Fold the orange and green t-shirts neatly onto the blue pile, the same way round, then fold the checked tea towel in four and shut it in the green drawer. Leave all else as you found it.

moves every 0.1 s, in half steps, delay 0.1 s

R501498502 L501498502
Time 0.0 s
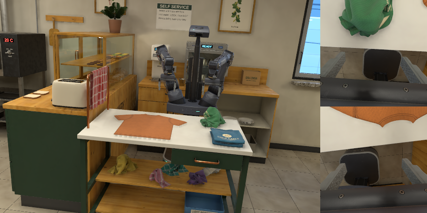C515 R521618804500600500401500516110e508546881 L606618783500600500401500515110e645546850

B502496500
B509487500
B517475500
B524464500
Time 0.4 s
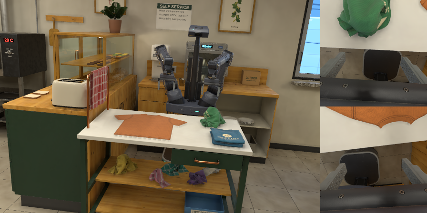C515 R518618803500600500401500516110e506546879 L602618781500600500401500515110e643546849

R494502500 L494500500 B528456500
B531453500
B532452500
B529457500
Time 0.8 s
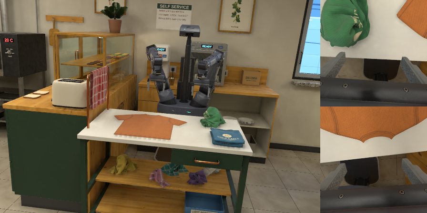C515 R493619792500600500401500516110e480546868 L578618770500600500401500515110e617546837

B524464501
B517474500
B508487500
hold
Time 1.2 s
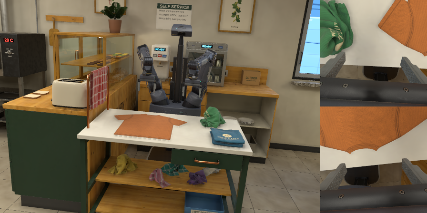C515 R480619786500600501401500516110e469546863 L565618764500600500401500515110e606546832

B500500500
B501499500
B502497500
B502496500
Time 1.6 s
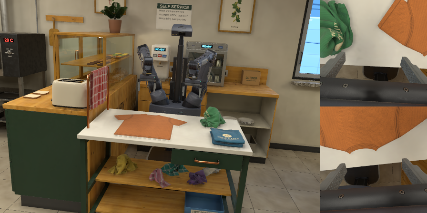C515 R480618786500600500401500515110e468546862 L565618764500600500401500515110e605546831

B503496500
B503495500
B503495500
B504494500
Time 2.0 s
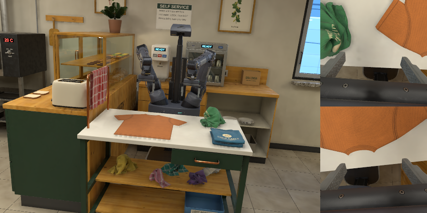C515 R478619785500600500401500516110e466546861 L563618763500600500401500515110e603546830

B505494500
B505493500
B505493500
B505492500
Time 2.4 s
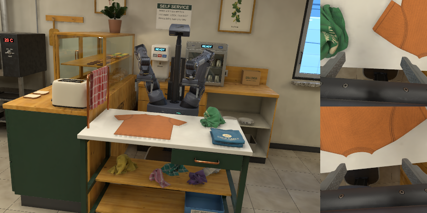C515 R475619783500600500401500516110e463546860 L560618762500600500401500515110e600546829

B505492500
B505492500
B506491500
B506491500
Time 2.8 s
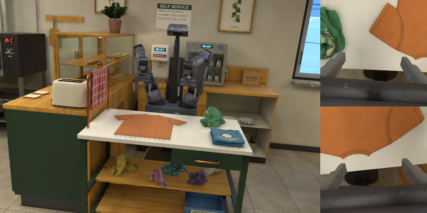C515 R471618781500600500401500516110e458546857 L555618760500600500401500515110e595546827

B506491500
B506491500
B506491500
B505491500
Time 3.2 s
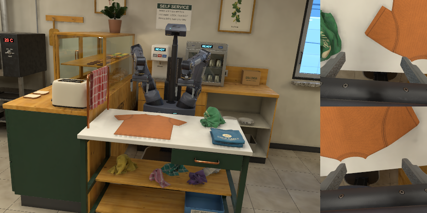C515 R467619780500600500401500516110e454546856 L551618758500600500401500515110e591546825

B505492500
B505492500
B506492500
B505492500
